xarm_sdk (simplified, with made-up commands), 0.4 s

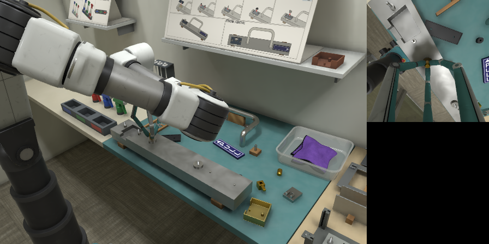R 402 -68 96, 0 0 -100, 45 -89 0, 10, tips 0 -13 199, 10 4 199, -9 5 199. Base. Camera -146 -763 672, 61 59 -52, 66 -75 -8
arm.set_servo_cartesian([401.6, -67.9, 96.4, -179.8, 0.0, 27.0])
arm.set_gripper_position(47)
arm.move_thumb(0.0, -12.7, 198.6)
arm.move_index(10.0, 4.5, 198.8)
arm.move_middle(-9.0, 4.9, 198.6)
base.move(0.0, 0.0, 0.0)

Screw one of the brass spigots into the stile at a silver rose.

arm.set_servo_cartesian([401.1, -67.0, 96.4, -179.8, -0.1, 26.5])
arm.set_gripper_position(60)
arm.move_thumb(0.0, -14.8, 198.7)
arm.move_index(11.2, 5.1, 198.9)
arm.move_middle(-10.5, 5.4, 198.8)
base.move(0.0, 0.1, 0.0)
